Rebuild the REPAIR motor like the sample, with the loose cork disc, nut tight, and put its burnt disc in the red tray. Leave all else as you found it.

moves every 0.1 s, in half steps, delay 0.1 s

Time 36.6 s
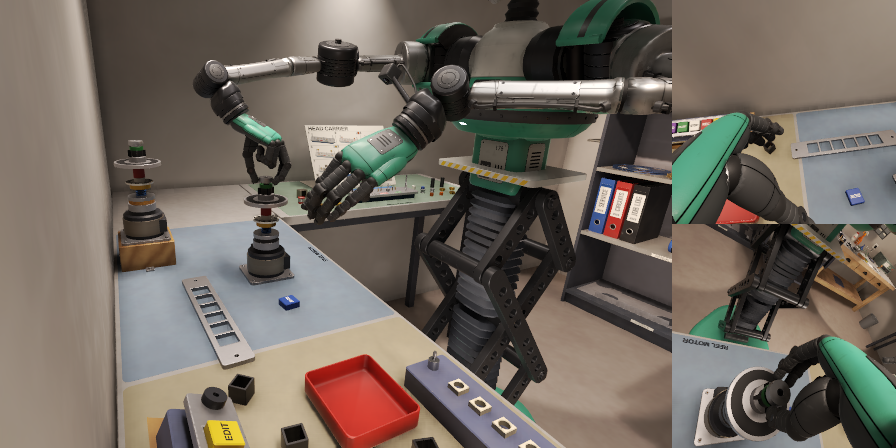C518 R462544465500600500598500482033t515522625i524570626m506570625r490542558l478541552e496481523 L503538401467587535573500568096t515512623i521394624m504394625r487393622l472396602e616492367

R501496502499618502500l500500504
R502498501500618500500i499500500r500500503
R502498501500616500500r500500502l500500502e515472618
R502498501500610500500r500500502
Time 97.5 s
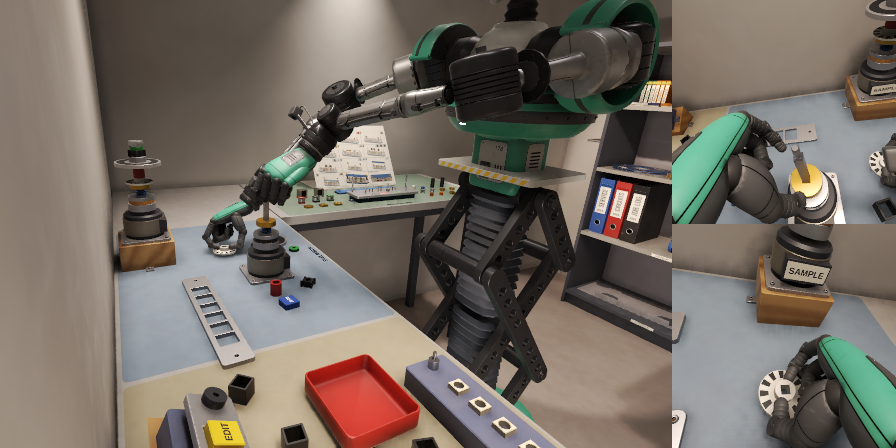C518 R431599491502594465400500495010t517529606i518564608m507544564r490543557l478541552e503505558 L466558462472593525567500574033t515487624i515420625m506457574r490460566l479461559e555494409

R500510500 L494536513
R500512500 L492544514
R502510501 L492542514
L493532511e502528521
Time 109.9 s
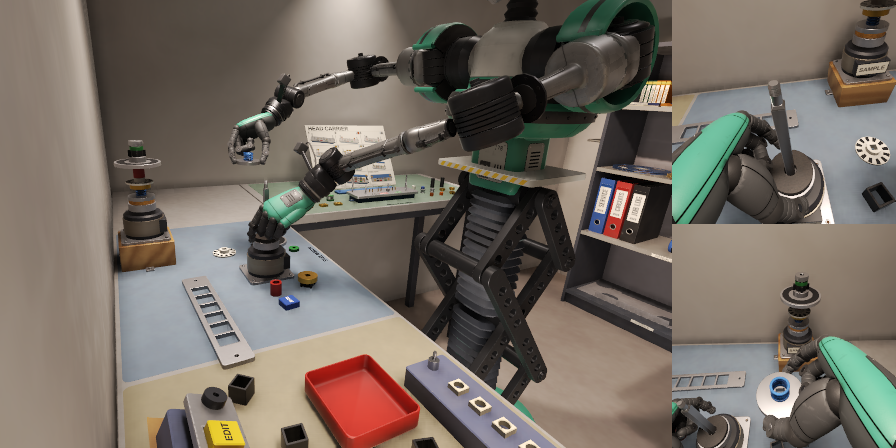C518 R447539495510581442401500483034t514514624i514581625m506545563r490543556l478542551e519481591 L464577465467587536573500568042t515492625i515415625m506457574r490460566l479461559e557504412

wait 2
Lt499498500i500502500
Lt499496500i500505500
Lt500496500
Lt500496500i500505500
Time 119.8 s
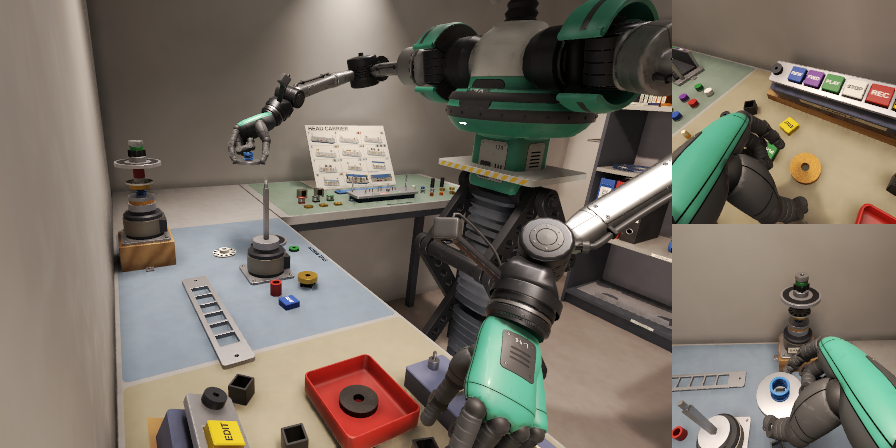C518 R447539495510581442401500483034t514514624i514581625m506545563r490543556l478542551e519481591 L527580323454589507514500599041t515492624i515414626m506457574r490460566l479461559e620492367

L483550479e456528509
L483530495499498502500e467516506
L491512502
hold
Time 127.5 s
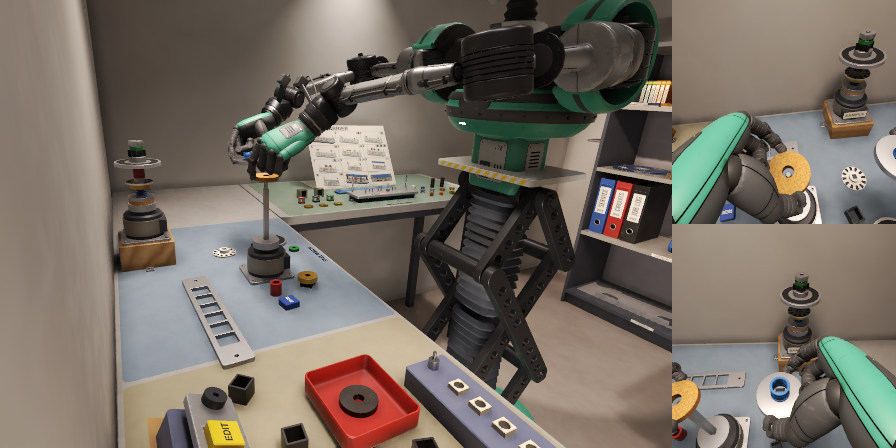C518 R447539495510581442401500483034t514514624i514581625m506545563r490543556l478542551e519481591 L464542465467587536573499568032t516486624i515423625m506456564r490458558l478459552e556487404

L500524500
L502526501
L502528501
L500532500
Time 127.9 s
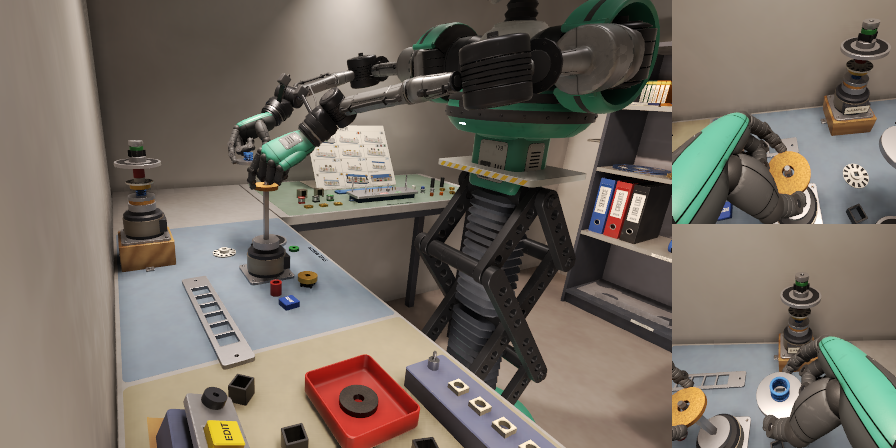C518 R447539495510581442401500483034t514514624i514581625m506545563r490543556l478542551e519481591 L464548465467587536573500568032t516486624i515423625m506456564r490458558l478459552e556490404

L500544500
L502558501
L502566499
L500568500
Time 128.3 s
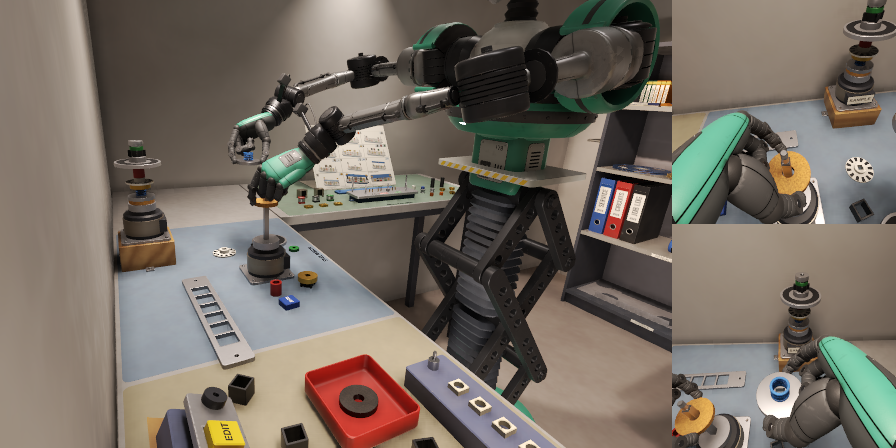C518 R447539495510581442401500483034t514514624i514581625m506545563r490543556l478542551e519481591 L464559465467587536573500568032t515486624i515423625m506456564r490458558l478459552e557495407

L500568500
L500564500
L502552499
L502540499
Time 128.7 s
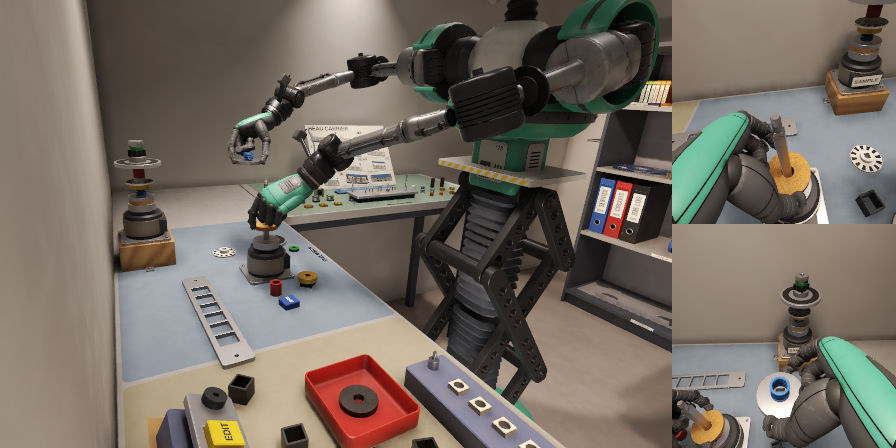C518 R447539495510581442401500483034t514514624i514581625m506545563r490543556l478542551e519481591 L464572465467587536573499568032t515486624i515423625m506456564r490458558l478459552e557502410

L500528500
L500520500
hold
hold
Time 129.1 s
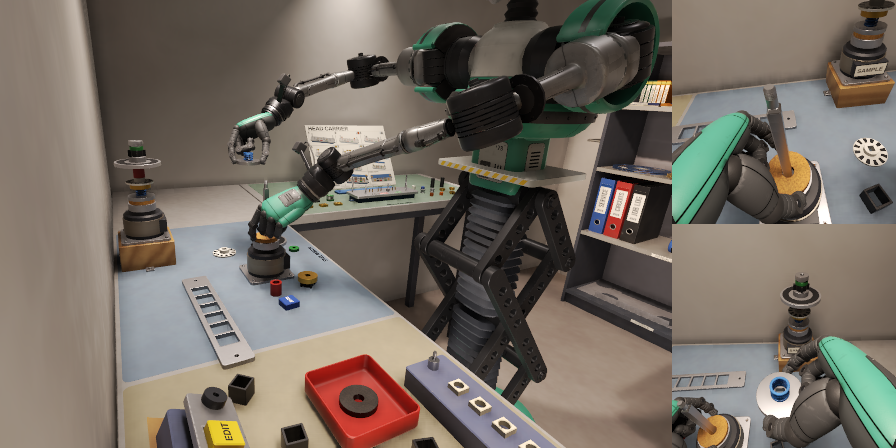C518 R447539495510581442401500483034t514514624i514581625m506545563r490543556l478542551e519481591 L463576465467587536573500568032t516486624i515423625m506456564r490458558l478459552e557504412

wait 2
R506500491 Lt500496500i501504500
R514500479 Lt499500500i500501500
R524500465 Lt500501500i500499500
R531500456 L500498500t500502500i500498500
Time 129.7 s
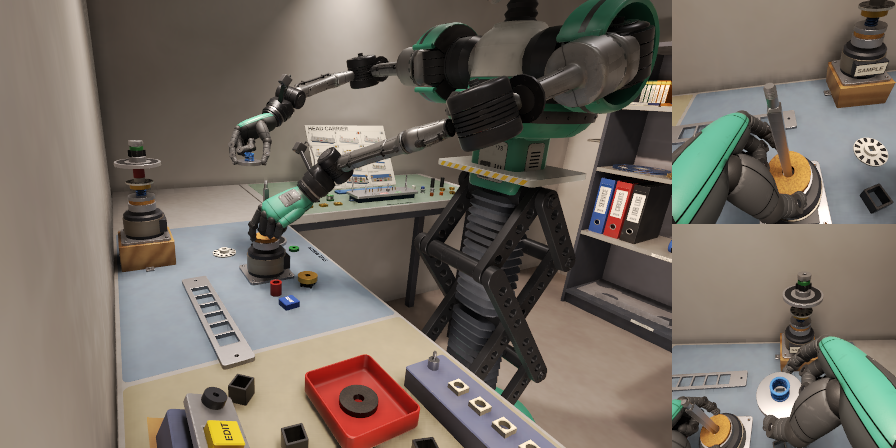C518 R449539492510581442401500483034t514514624i514581625m506545563r490543556l478542551e518482590 L464576465467587536573500568034t516487624i515422625m506456564r490458558l478459552e557504412

R537502448 Lt500502500i500498500
R538502444e479500480 L502496499t500503500i500497500
R538502446 L506484493t500504500i500494500m500501504r500500502l500501502
R533500453 L514470487t500502500i500495500m500500506r500500504l500501504
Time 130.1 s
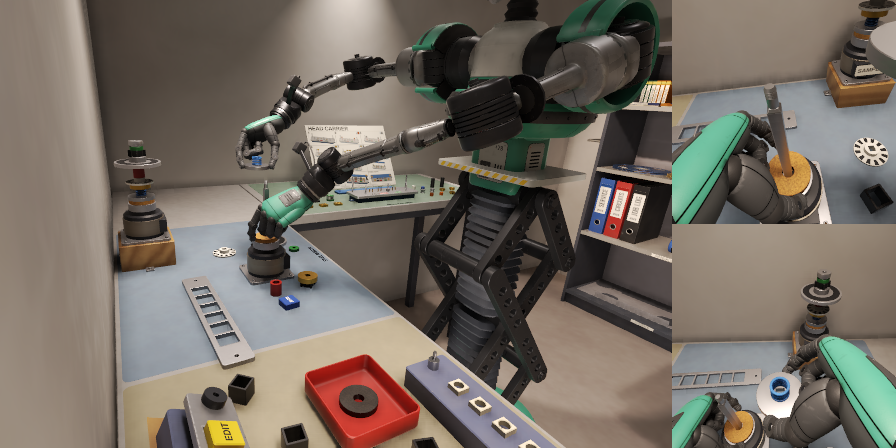C518 R456540482510581442401500483034t514514624i514581625m506545563r490543556l478542551e515482587 L464576465467587536573500568038t515490624i515419625m506456564r490458558l478459552e557503410

R526500466 L532458475498500499500m500501507r500501503l500501503
R517498476 L551458464m500500506
R510498486 L570474455497496497500r500500502l500500502
L585496453495494495500r500500502
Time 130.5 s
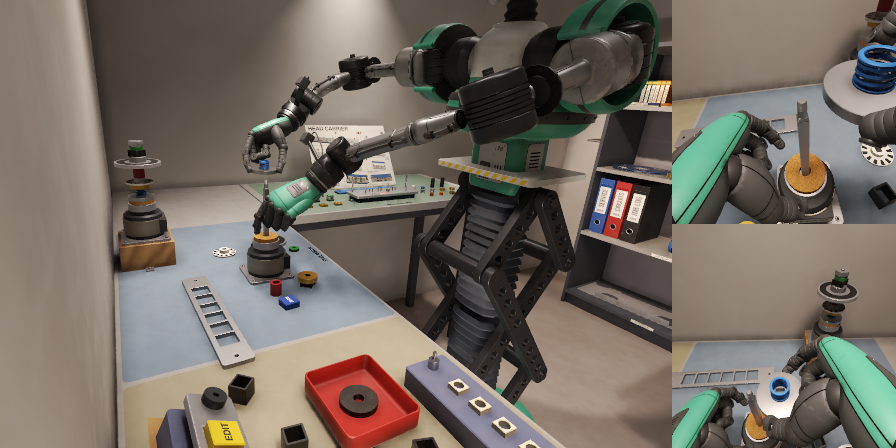C518 R461540475510581442401500483034t514514624i514581625m506545563r490543556l478542551e512483584 L471568459467588535573500569041t516492624i515415625m506457572r490459561l478460555e562499399

L592518452493494494500m500500501
L589532456494494492500m500500501r500500502l501500502
L569552467494494492500r500500502
L545568481492494492500r500500502e508520502
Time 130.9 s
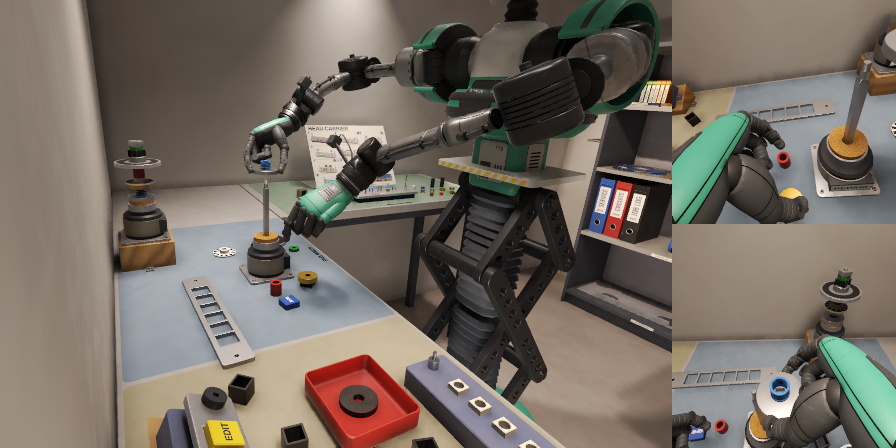C518 R461540475510581442401500483034t514514624i514581625m506545563r490543556l478542551e512483584 L489572450469590530569500572041t516492624i515415625m506456574r490459564l478460558e570500390

L520564495494494492500l500500501
L504544501r500501501l500501501
L499524502499498498500r500501501
hold
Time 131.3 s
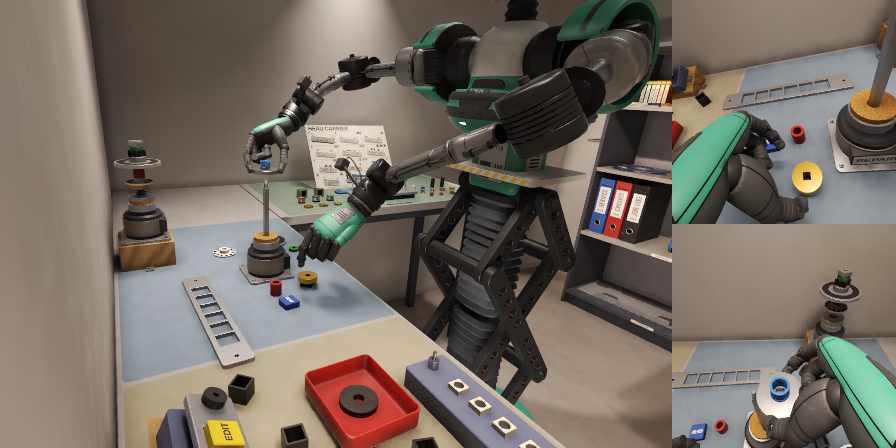C518 R461541475510581442401500483034t514514624i514581625m506545563r490543556l478542551e512483584 L493584448472593526567500574041t516492624i515415625m506456574r490460565l478461559e569503393

hold
hold
hold
R504498486 L493516504t499495500i500505500
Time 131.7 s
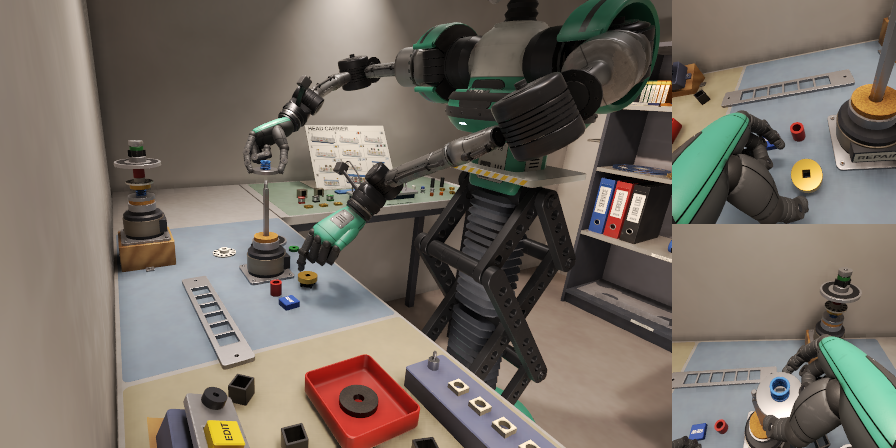C518 R461540475510581442401500483034t514514624i514581625m506545563r490543556l478542551e512483584 L493584448472593525567500574041t516492624i515415625m506456574r490460566l478461560e569503393

R506498471 L487534509t500495500m500500499l500500499
R508500455 L486544513t500498500i500502500m500500501l501500500
R508504455 L486540513t500499500i500502500m499500500
R507512467 L489532509t500494500i501507500m500500498r500500498l500499499
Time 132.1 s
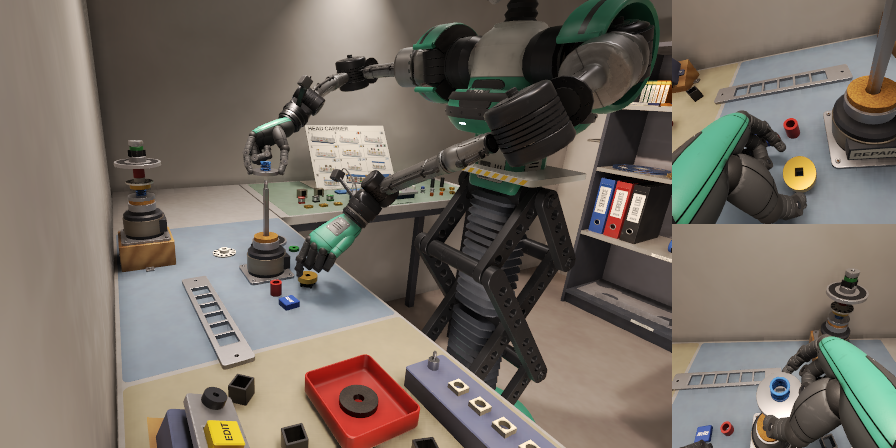C518 R462541469510581442401500483034t514514624i514581625m506545563r490543556l478542551e509485579 L490591450472593525567500574035t515488624i515419625m506456574r490460566l479461559e567508398

R504520486 L494524507t500499500i500502500m500500499r500499500l500499500
R502524499 Li500499500m500500501r500500501
R501524502 Lr500500501l500500501
R499524502 L500498500m500500501
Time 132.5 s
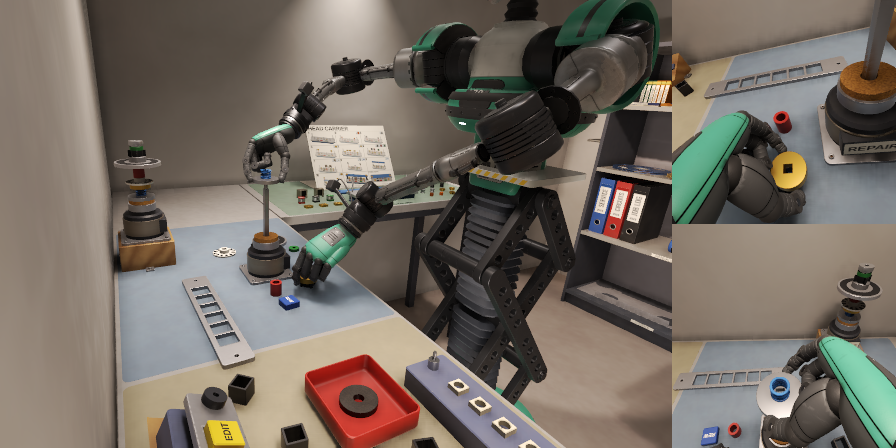C518 R463545466510581442401500483034t514514624i514581625m506545563r490543556l478542551e507487577 L489595451472593525567500574033t515486624i515421625m506456574r490460566l479460559e566510400

R500526500
R500534500
R502544501
R502558501
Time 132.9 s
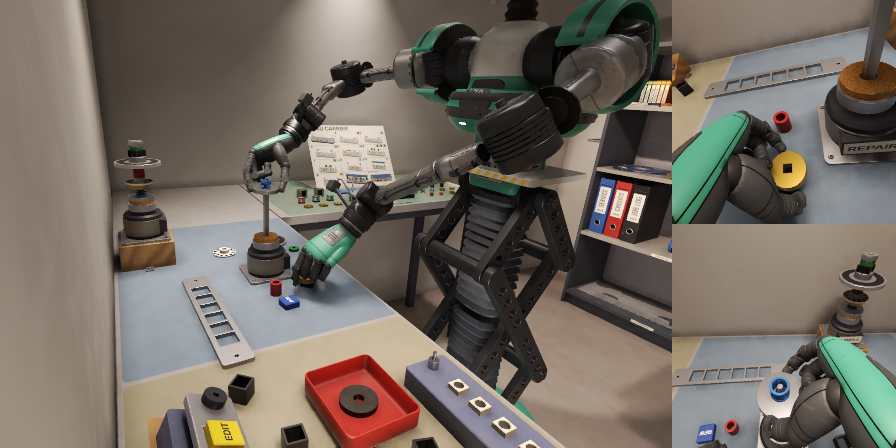C518 R463551466510581442401500483034t514514624i514581625m506545563r490543556l478542551e507490576 L489595451472593525567500574034t515487624i515420625m506456575r490460566l478461560e566510400

R500566500
R500572500
R500570500e496528482
R502558501
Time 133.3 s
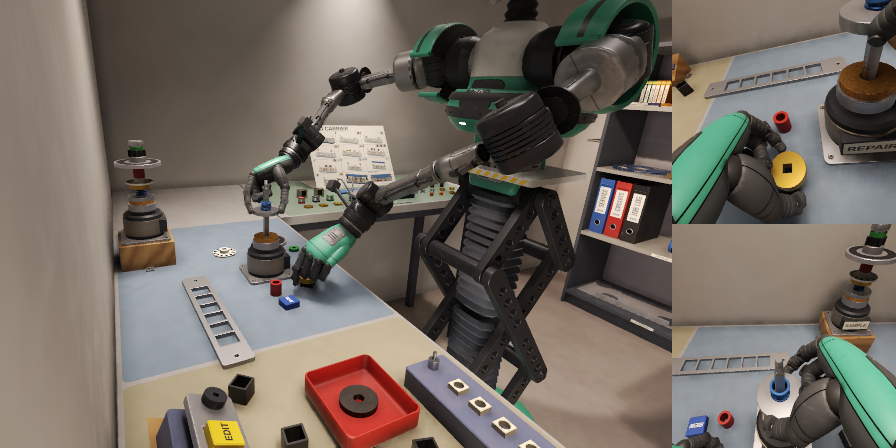C518 R463565466510581442402500483034t514514624i514581625m506545563r490543556l478542551e507496573 L489595451472593525567500574034t515487624i515420625m506456575r490460566l478461560e566510400

R502544501
R502530501
R500522500
R500510500
